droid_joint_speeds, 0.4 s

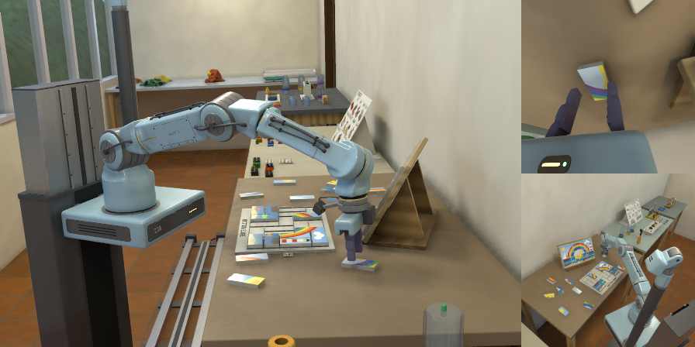R joints 14 69 14 44 -35 75 -24, 772 -109 36, 8 0 -100, 0 100 0, 41. Torso joints 540. Base. Camera 1148 -1311 532, -44 86 -25, 90 44 -4

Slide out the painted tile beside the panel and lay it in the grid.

[0.00, 0.03, 0.00, 0.05, 0.02, -0.10, 0.07, 0.43, 0.000, 0.000, 0.000, 0.000]
